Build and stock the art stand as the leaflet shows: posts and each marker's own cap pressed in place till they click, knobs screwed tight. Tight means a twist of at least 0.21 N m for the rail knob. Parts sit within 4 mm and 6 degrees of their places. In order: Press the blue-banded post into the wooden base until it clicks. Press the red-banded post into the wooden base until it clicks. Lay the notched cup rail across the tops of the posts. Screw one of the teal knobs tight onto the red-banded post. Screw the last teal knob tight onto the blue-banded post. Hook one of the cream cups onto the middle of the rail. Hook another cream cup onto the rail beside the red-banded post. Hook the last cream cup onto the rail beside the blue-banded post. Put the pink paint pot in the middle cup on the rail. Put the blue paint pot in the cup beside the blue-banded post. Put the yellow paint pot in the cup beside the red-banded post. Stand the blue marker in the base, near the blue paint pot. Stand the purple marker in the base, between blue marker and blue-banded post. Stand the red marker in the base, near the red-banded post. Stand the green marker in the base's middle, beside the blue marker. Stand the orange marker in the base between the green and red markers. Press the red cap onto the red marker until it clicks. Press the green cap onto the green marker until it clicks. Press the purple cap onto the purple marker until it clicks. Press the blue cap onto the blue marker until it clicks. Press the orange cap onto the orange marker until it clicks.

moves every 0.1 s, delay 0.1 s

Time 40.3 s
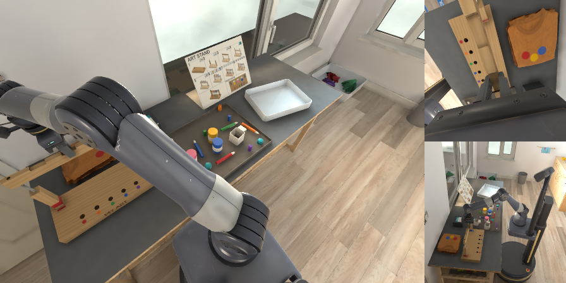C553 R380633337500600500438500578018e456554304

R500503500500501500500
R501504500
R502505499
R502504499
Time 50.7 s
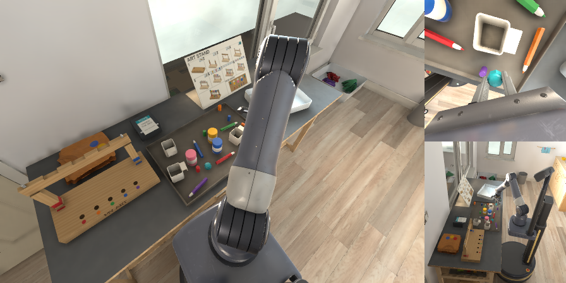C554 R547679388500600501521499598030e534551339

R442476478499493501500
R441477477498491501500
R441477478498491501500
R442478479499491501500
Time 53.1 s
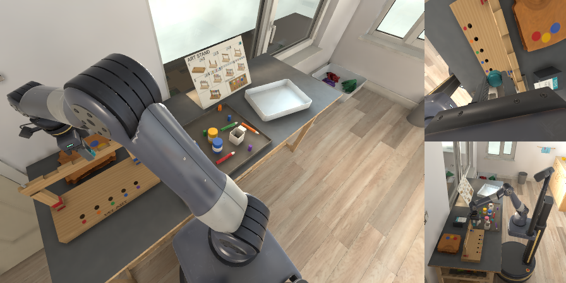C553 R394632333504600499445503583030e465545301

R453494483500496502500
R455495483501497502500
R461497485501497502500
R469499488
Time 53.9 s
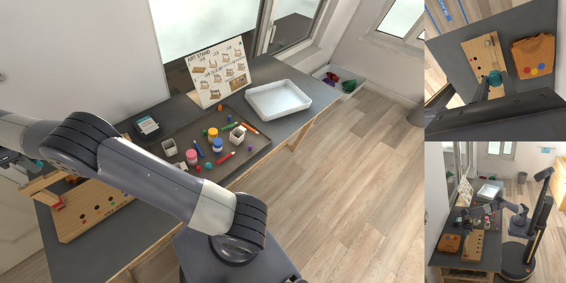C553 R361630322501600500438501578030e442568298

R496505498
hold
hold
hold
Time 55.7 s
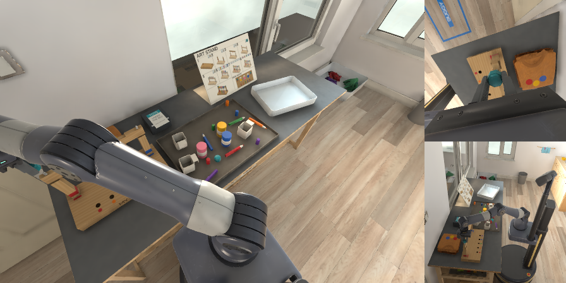C553 R359632321501600500438500578030e441572299

hold
hold
hold
hold
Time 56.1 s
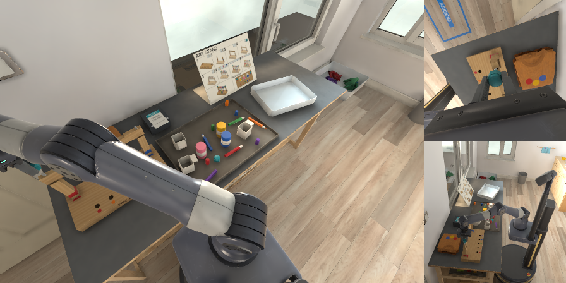C553 R359632321501600500438500578030e440571298

R502499500
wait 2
R501494500500498501500
R501491500500495501500
R501500500500492500500
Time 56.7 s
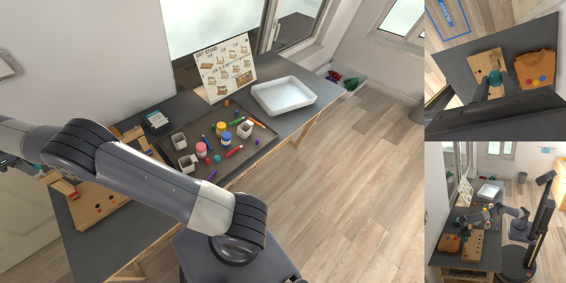C553 R359631321500600500437500578030e441571298

R501513501500491500500
R501517501500493500500
R501513500
R501507499
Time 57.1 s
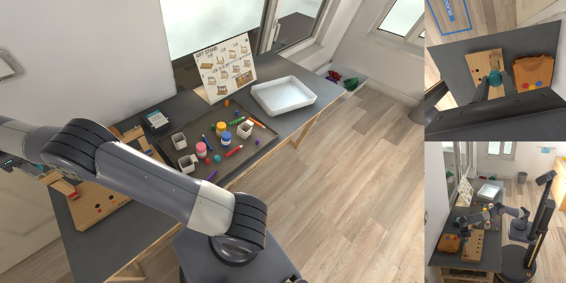C553 R358635321500600500429500570030e440572298

hold
hold
hold
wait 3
R502500500
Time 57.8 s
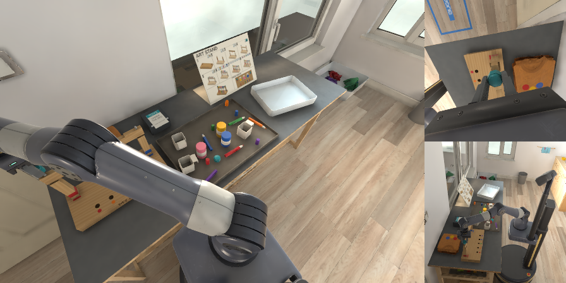C553 R358637321500600500428500570030e440572298

R501502500
R501504500
R501505500
R502504500
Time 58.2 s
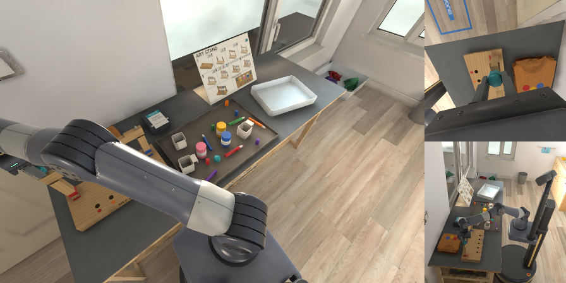C553 R358639321500600500428500570030e440572298

R502504500
R501504500
R501505500
R501505500
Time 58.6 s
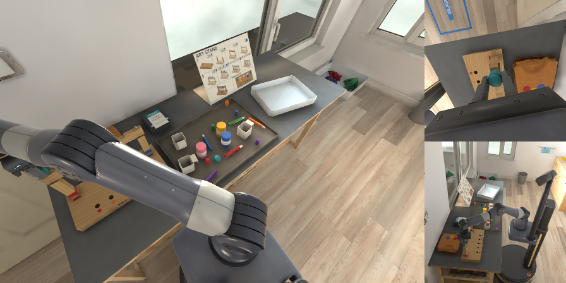C553 R358641321500600500428500570030e440572298

R501499500
hold
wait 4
R501499500500502500500
R501499500500511500500
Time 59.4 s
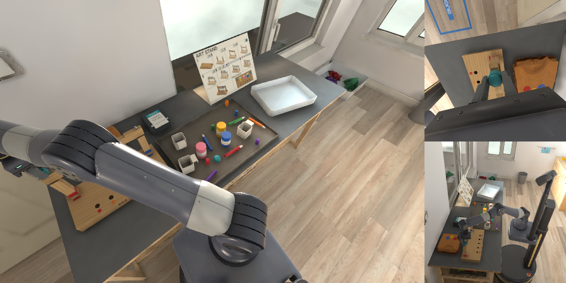C553 R358641321500600500428500570030e440573298

R501500500500522500500
R501500500500536500500
R501500500500548500500
R501500500500552500500
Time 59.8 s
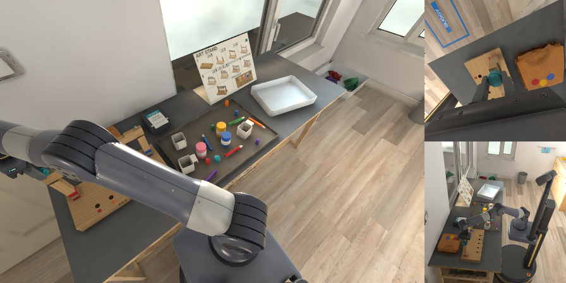C553 R358641321500600500454500589030e440573298

R501500500500553500500
R501500500500553500500
R501500500500553500500
R501500500500553500500
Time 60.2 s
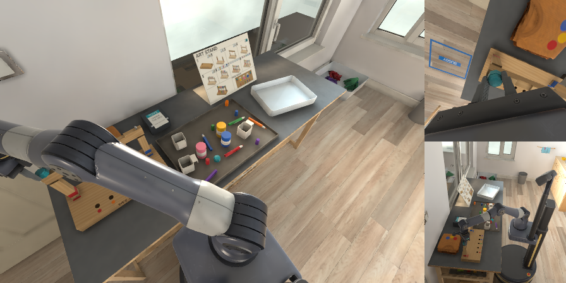C553 R358641321500600500530500595030e440573298

R501500500500554500500
R501500500500553500500
R501500500500553500500
R501500500500553500500
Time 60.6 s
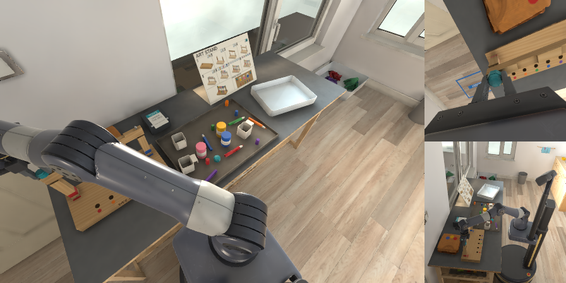C553 R358642321500600500589500546030e439573298

R501500500500553500500
R501500500500553500500
R501500500500553500500
R501500500500553500500
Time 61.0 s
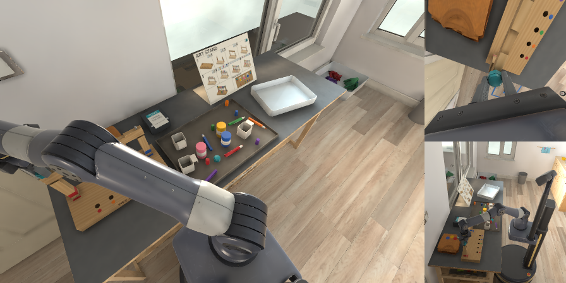C553 R358642321500600500595500469030e439573298

R501500500500553500500
R501500500500553500500
R501500500500551500500
R501500500500542500500
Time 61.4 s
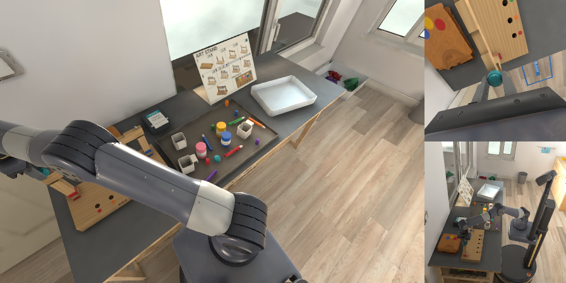C553 R358642321500600500545500411030e439573298

R501500500500530500500
R501500500500516500500
hold
R501500500500501500500
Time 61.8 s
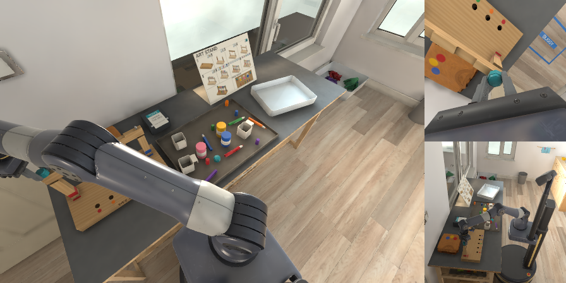C553 R358642321500600500500500400030e439573298

hold
hold
R501500500500499500510
hold
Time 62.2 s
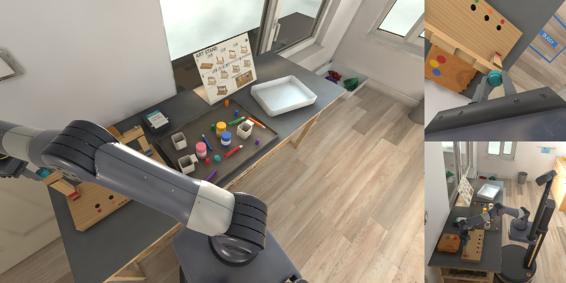C553 R358642321500600500499500400030e439573298

hold
hold
R501498499500498500500
R501498499500489500500
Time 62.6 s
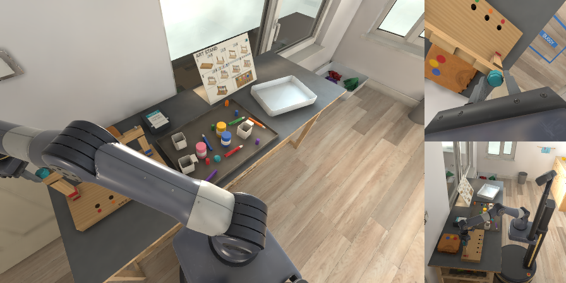C553 R358642321500600500500500400040e439573298

R501499500500476500500
R502499500500461500500
R502499500500449500500
R502499500500445500500
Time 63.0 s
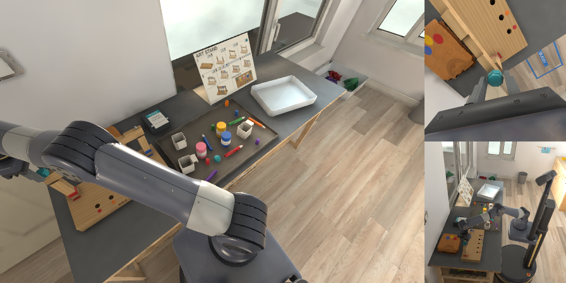C553 R358642321501600500542500409040e439573298

R501499500500443500500
R501499499499443500500
R501499499499443500500
R502499500500444500500
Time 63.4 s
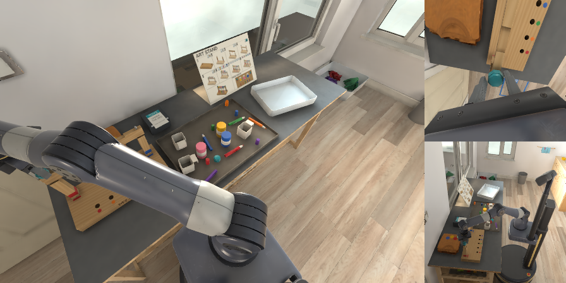C553 R358642321501600500596499471040e439573298

R502499500500443501500
R501499500500443500500
R501499500500444500500
R501499499499444500500
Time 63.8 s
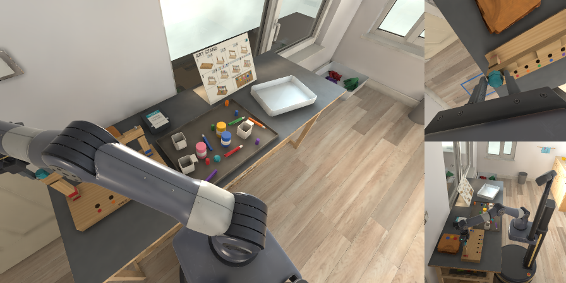C553 R358642321501600500585499553040e439573298

R502499500499444500500
R502499500500444500500
R502499499500444500500
R501499499500444500500
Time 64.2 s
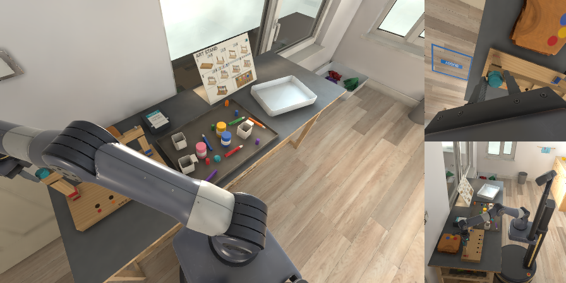C553 R358642321501600500517500599040e439573298

R501499500500443500500
R501499500500443500500
R502499500500444500500
R502499500500444500500
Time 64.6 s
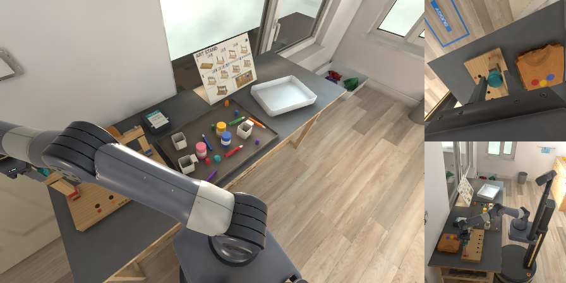C553 R358642321501600500437500578040e439574298

R501499500499444501500
R501499499499444500500
R502499500500444500500
R501499499500444501500
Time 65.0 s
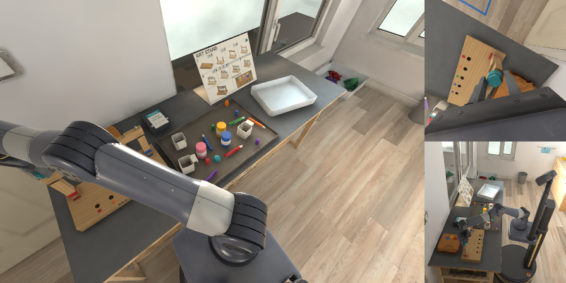C553 R358642321501600500400501505040e439574298

R501498500500445501500
R501499500500455500500
R502499500500467500484
R502499500500483500500
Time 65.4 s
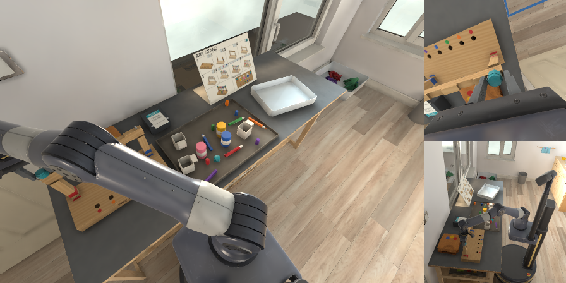C553 R358642321501600500422501437040e439573298

hold
R501499499500499500500
R501499499500502500500
R501499499500512500492
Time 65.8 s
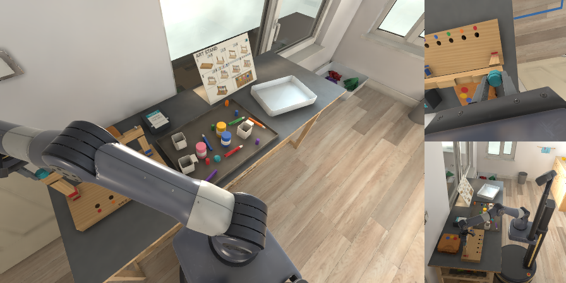C553 R358642321501600500428501430030e439573298

R501499500500524500500
R501499500500539500500
R501499499500551500500
R501499499501556500500
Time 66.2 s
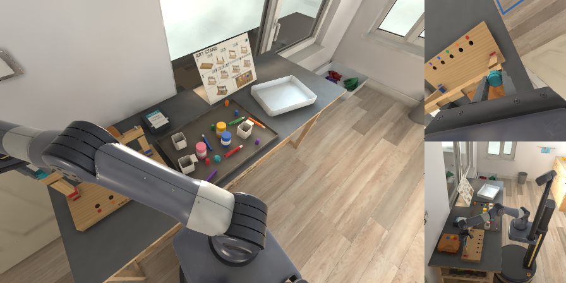C553 R358642321501600500405501468030e439573298

R501499499501557500500
R501499499500557500500
R501499499500557500500
R500499499500556500500
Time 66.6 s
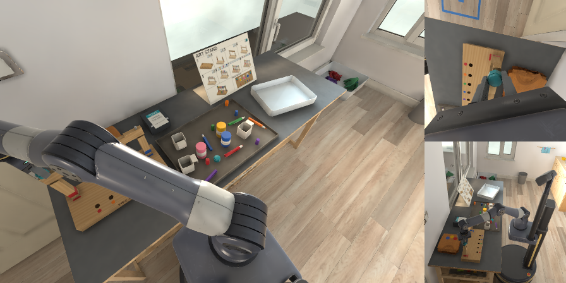C553 R358642321501600500413501549030e439573298

R500499499500557500500
R500499500500556500500
R500499500500557500500
R500499500501557500500
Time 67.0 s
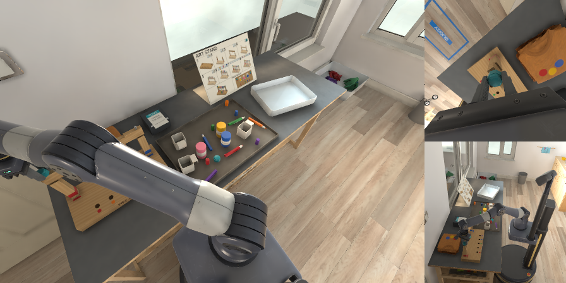C553 R358642321500600500479500598030e439573299

R500499500501557500500
R500499500500557500500
R500499500500557500500
R500499500501557500500
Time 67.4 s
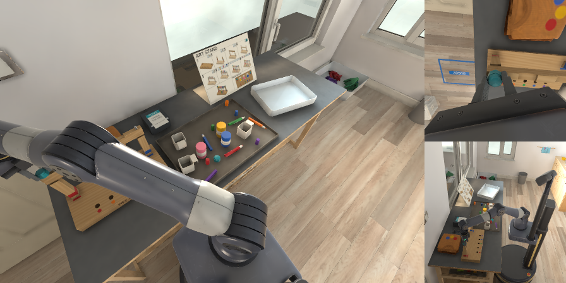C553 R358642321501600500559500581030e439573298

R500499500501556500500
R500499500501557500500
R500499500501558500500
R501499500501557500500
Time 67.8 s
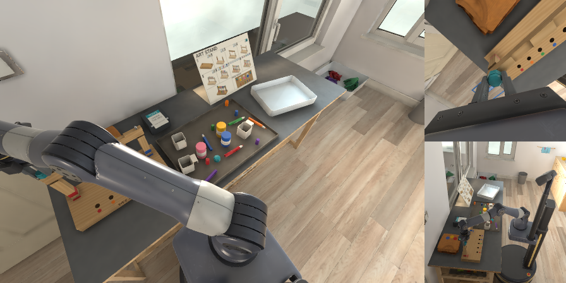C553 R358642321501600500600499509030e439573298

R501499501500556500500
R501499501500556500500
R501499500501557500500
R501499500501557500500
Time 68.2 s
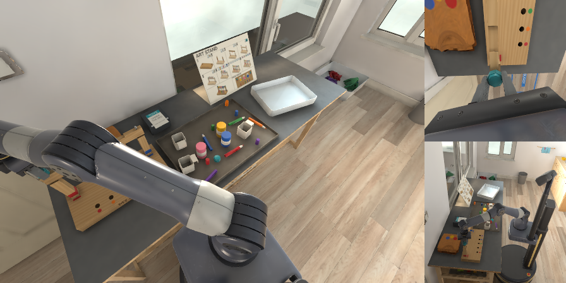C553 R358642321500600500573500432030e439573299

R501499500500555500500
R501499500500545500500
R501499500500533500500
R501499500500517500500
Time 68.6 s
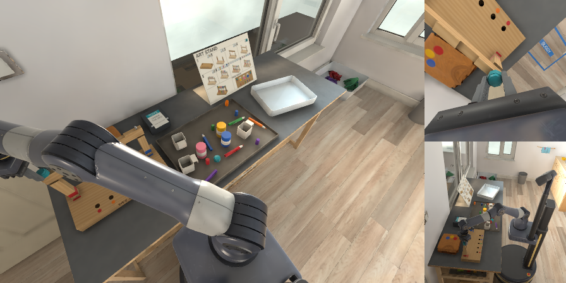C553 R358642321500600500509500400030e440573298

R501499500500506500500
hold
hold
R501499500500500500510
hold
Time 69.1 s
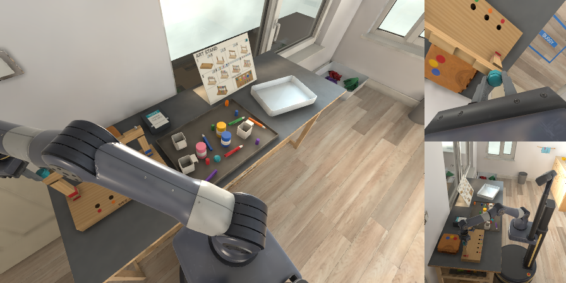C553 R358642321500600500499500400030e439573298

hold
hold
R502499499500493500500
R502499499500482500500
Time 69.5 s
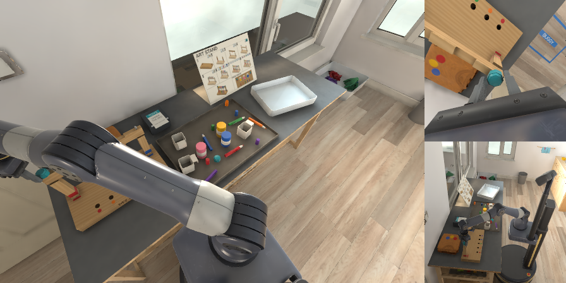C553 R358642321500600500499500400040e439573298

R502499500500468500500
R501499500500455500500
R501499500500447500500
R502499499500444500500
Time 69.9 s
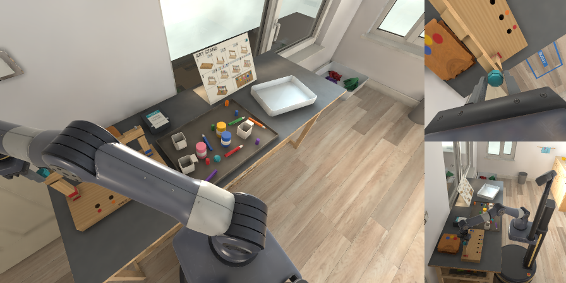C553 R358642321500600500543500409040e439573298

R502499500500443500500
R501499500500444500500
R501499500500443500500
R502499499499444500500
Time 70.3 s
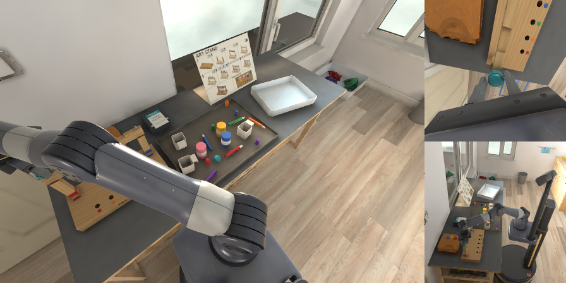C553 R358642321501600500596500472040e439573298

R502499500499443500500
R501499500500444500500
R501499500500444500500
R502499499500444500500
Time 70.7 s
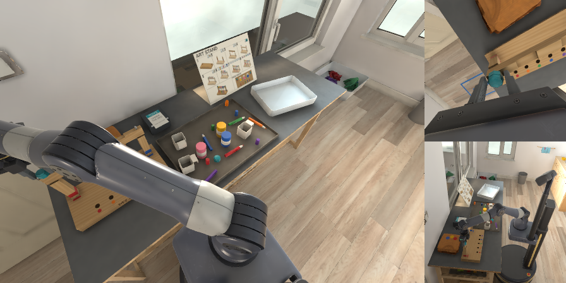C553 R358642321501600500584499554040e439574298

R502499500500444500500
R501499500500444500500
R501499500499443500500
R502499499499444500500
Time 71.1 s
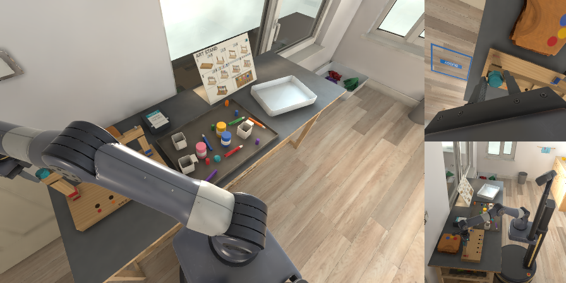C553 R358642321501600500516500599040e439573298

R502499500500444501500
R501499500500444501500
R501499500500444500500
R501499499500443500500
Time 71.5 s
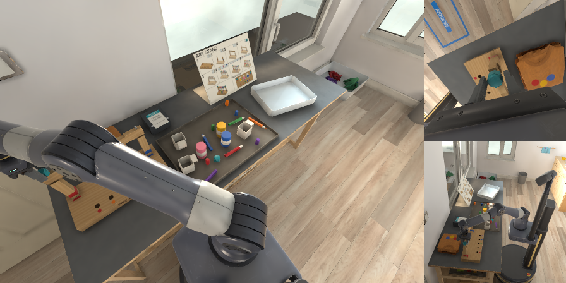C553 R358642321500600500437500578040e439573298

R502499499500444500500
R502499500500443500500
R501499500500443500500
R501499500500444500500
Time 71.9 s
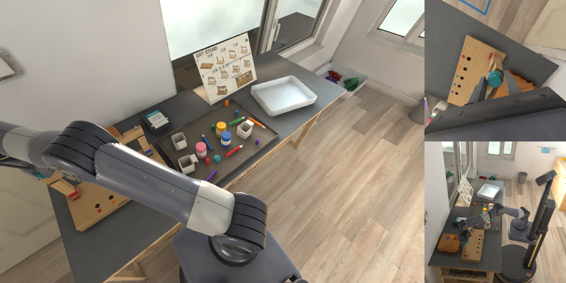C553 R358642321501600500400501504040e439573298

R501499499500451501500
R502499500500461501500
R502498500500475500484
R501498500500490500500
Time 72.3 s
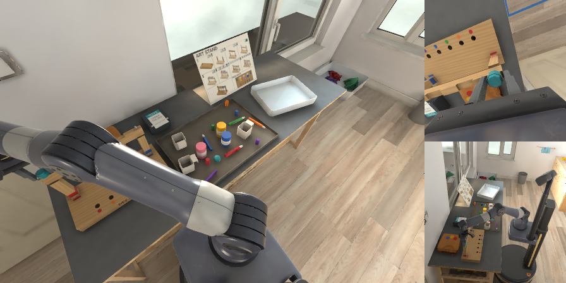C553 R358642321500600500423500437040e440573298

R501499499500498500500
hold
R501499499500506500500
R501499500500517500492
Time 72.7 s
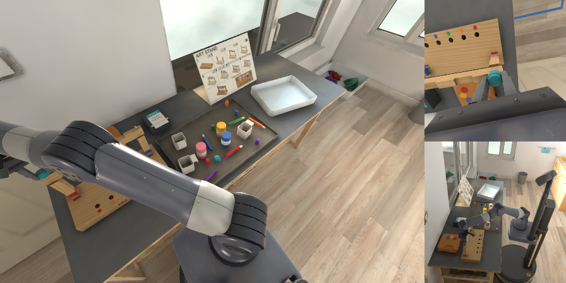C553 R358642321501600500429501430030e439573298

R501499500500532500500
R501499499500546500500
R501499499500554500500
R501499499500556500500
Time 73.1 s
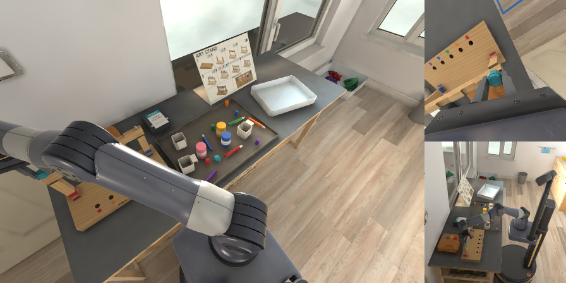C553 R358642321501600500405501468030e439573298

R501499499500557500500
R501499499500556500500
R501499499500557500500
R500499499500557500500
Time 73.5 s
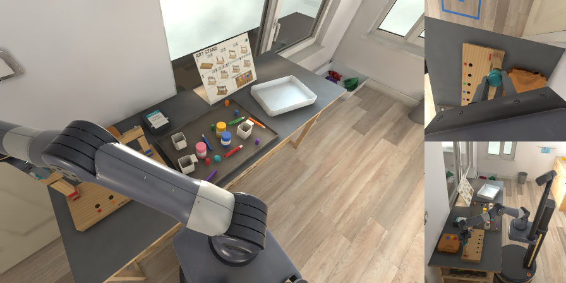C553 R358642321500600500413500549030e439573298

R500499499500557500500
R500499499500557500500
R500499500500556500500
R500499500500557500500
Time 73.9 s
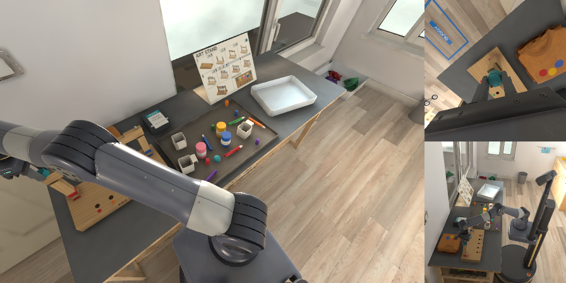C553 R358642321500600500478500598030e439573298

R500499500500557500500
R500499500500558500500
R500499500500557500500
R500499500501557500500
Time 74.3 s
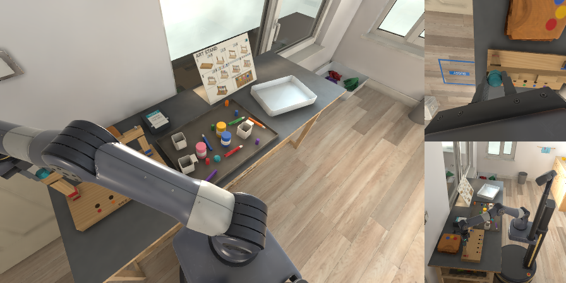C553 R358642321500600500559500581030e439573298

R500499500501556500500
R500499500500557500500
R500499501500558500500
R501499501500556500500
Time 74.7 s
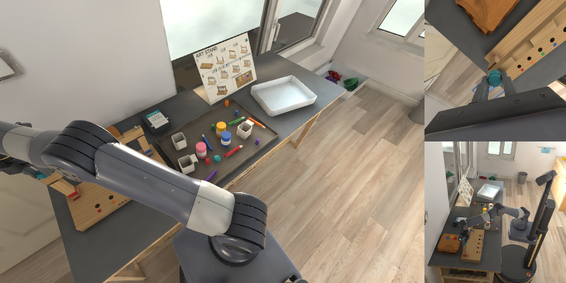C553 R358642321500600500600500509030e439573298

R501499501500556500500
R501499500500557500500
R501500500500557500500
R501500500500557499500
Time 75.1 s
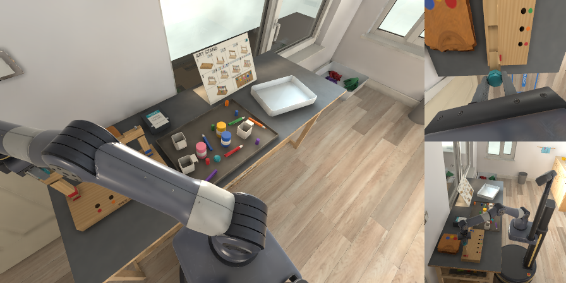C553 R358642321500600500573500432030e440573298

R501499500500551499500
R501499500500540500500
R501499500500525500500
hold
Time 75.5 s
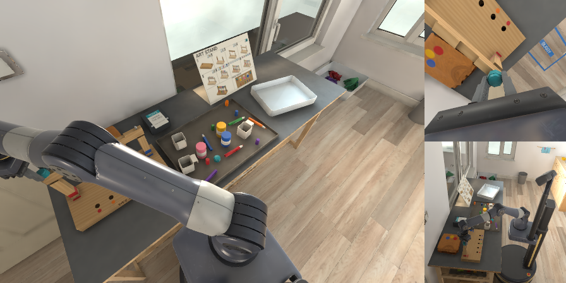C553 R358642321500600500509500400030e439573298

R501499500500502500500
hold
hold
R501499500500500500510
hold
